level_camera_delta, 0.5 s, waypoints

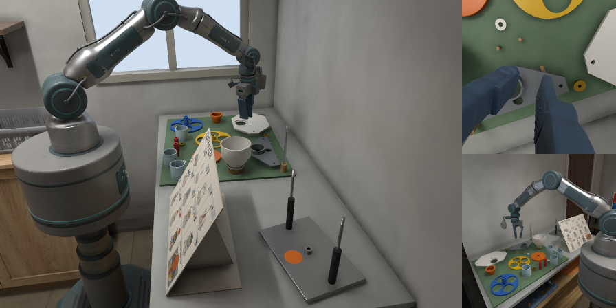R 65 569 1360, 2 100 2, 51 -3 86, 25. Base. Camera 733, -1 49 87, 100 1 0

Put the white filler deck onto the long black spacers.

R492517538500518500500
